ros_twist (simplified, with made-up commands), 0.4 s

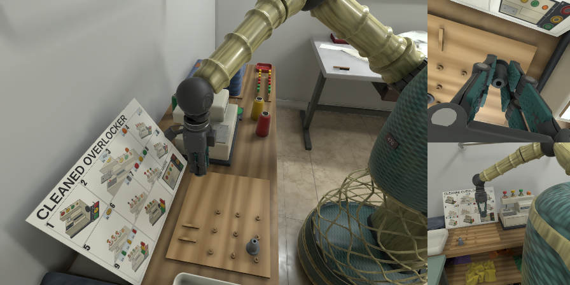R 816 125 120, 0 0 -100, -14 -99 0, 19. Base. Camera 750 582 617, 4 -75 -66, -100 -5 0

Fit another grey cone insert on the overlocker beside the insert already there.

twist: {linear: {x: -0.064, y: -0.188, z: 0.135}, angular: {x: 0.00, y: 0.00, z: 0.00}}
gripper: {position: 0.017}
cmd_vel: {linear: {x: 0.000, y: 0.000}, angular: {z: 0.000}}
